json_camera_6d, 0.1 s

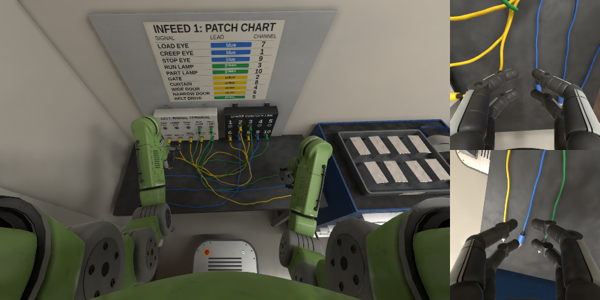R 286 137 766, -3 55 84, -37 -78 50, 19, tips 19 -18 146, 18 17 146, -18 18 147, -18 -17 147. L -268 60 805, 2 54 84, -7 84 -54, 19, tips 19 17 147, 18 -17 147, -18 -18 147, -18 18 147. Base. Head 0 57. Camera 800, 0 -54 -84
{"right": {"position": [0.286, 0.137, 0.766], "rotation": [-0.927, 0.300, -0.226, -0.375, -0.782, 0.497], "gripper": 0.019, "thumb": [0.019, -0.018, 0.146], "index": [0.018, 0.017, 0.146], "middle": [-0.018, 0.018, 0.147], "ring": [-0.018, -0.017, 0.147]}, "left": {"position": [-0.268, 0.060, 0.805], "rotation": [0.998, 0.047, -0.053, -0.068, 0.839, -0.540], "gripper": 0.019, "thumb": [0.019, 0.017, 0.147], "index": [0.018, -0.017, 0.147], "middle": [-0.018, -0.018, 0.147], "ring": [-0.018, 0.018, 0.147]}, "base": [0.000, 0.000, 0.000], "head": [0.000, 1.000]}

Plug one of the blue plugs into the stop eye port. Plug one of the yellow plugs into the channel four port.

{"right": {"position": [0.305, 0.173, 0.769], "rotation": [-0.967, 0.200, -0.160, -0.255, -0.816, 0.520], "gripper": 0.019, "thumb": [0.019, -0.018, 0.146], "index": [0.018, 0.017, 0.146], "middle": [-0.018, 0.018, 0.147], "ring": [-0.018, -0.018, 0.147]}, "left": {"position": [-0.289, 0.090, 0.818], "rotation": [0.992, -0.118, 0.046, 0.124, 0.834, -0.537], "gripper": 0.019, "thumb": [0.019, 0.018, 0.147], "index": [0.018, -0.018, 0.147], "middle": [-0.018, -0.018, 0.147], "ring": [-0.018, 0.018, 0.147]}, "base": [0.000, 0.000, 0.000], "head": [0.000, 1.000]}
